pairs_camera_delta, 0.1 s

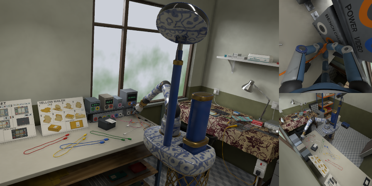R -58 206 2195, -50 55 66, 48 -46 75, 13, tips 0 -16 145, 10 6 143, -14 8 146. Base. Camera 818, 9 -96 -26

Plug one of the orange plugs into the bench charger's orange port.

position x=-2 y=+0 z=+3 rotation rx=-1.1 ry=+0.4 rz=-1.0 grip=-13 thumb thumb_x=+0 thumb_y=+5 thumb_z=-2 index index_x=+0 index_y=+0 index_z=+0 middle middle_x=+5 middle_y=-6 middle_z=-3 | base forward=+0 left=+0 turn_left=+0.0
